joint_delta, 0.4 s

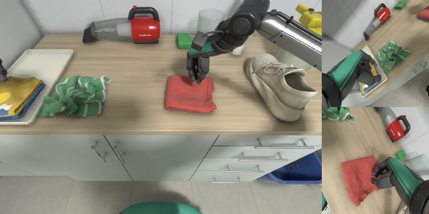R joints 72 47 -61 111 65 -80 26, 497 -114 960, -13 -9 -99, 84 52 -15, 4, tips 15 38 124, 21 57 125, 4 57 125, -12 58 122, -28 60 110. L joints 75 114 -54 134 97 -59 17, 371 363 1060, -1 0 -100, -99 15 1, 17, tips 15 -24 124, 15 -69 125, 7 -43 74, -10 -40 66, -21 -39 60. Torso joints 249. Base. Head 0 46. Camera 131 0 1293, 60 0 -80, 0 -100 0

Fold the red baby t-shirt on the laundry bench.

R500489501486518507463504t500498500i500502500m500501500r500500500l500501500 Lt500500500i499500500m500500499r500500499l500500500 B500500500
